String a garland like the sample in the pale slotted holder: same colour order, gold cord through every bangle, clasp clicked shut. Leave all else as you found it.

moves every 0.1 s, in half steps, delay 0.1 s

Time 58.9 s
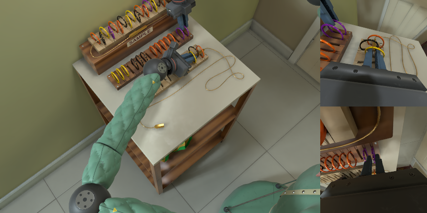C566 R520743450516597480578500563011e638685441 L530748418570543557563500422010e450709268

hold
hold
hold
hold
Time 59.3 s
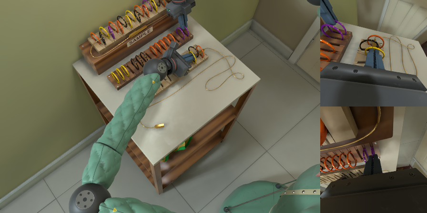C566 R520743450516597480578500563003e637685441 L530748418570543557563500422003e450709268

hold
R500488497 L489496497
R500468497 L472496494
R506448489 L468496492
R516436471e503476497 L479496495
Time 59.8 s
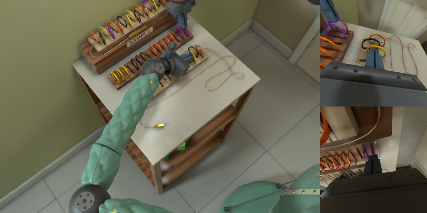C566 R520739450516597480578500563003e638683441 L526748417570543557563500422003e449710266

R516440448501498501500e506474497 L493498498500500500510
R508454428503492503500 L501498499500500500507
R496474415504486504500
R486488411506486506500
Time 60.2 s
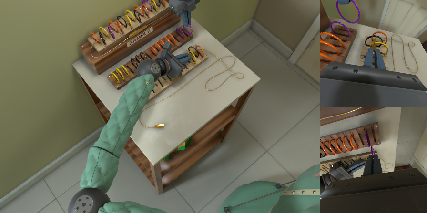C566 R523728438515597483575500566003e641677441 L524748417570543557563500422013e449711265

R483502411506486506500 L487498487
R489520416504486504500e475510497 L467496471e493512473
R495536429503488503500e479516498 L460496467e492512466
R505546453e487526501 L473494478e497512486
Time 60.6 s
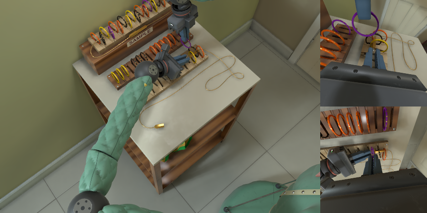C566 R520731420513598488568499574003e638677441 L520748413570543557563500422009e447711260

R507540479 L492496491e501512501
R506524494
R504510499
hold
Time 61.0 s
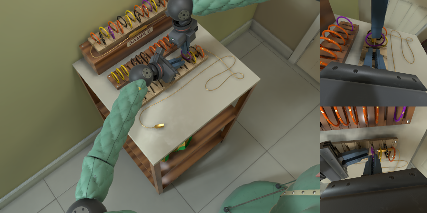C566 R521739416513598489567500574003e639681441 L517748412570543557563500422009e447711258

hold
hold
hold
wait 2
L504498499
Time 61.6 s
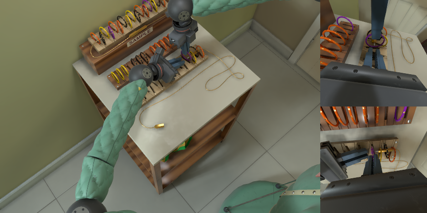C566 R521739416513598489567500574003e639681441 L517747412570543557563500422009e447711258

R503496500
hold
hold
hold
R500508497
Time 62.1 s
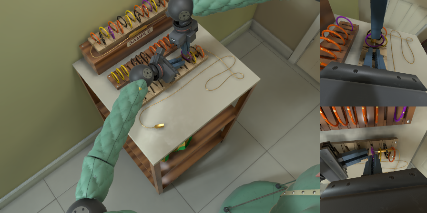C566 R521739416513598489567500574003e639681441 L518748412570543557563500422009e447711258

R500516497
R501518499
R501512499
hold
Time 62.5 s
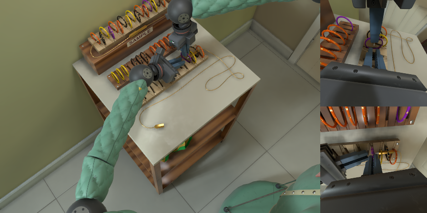C566 R521742416513598489567500574003e639683441 L518748412570543557563500422009e447711258

hold
R503498500
hold
hold
R501498499501500501500
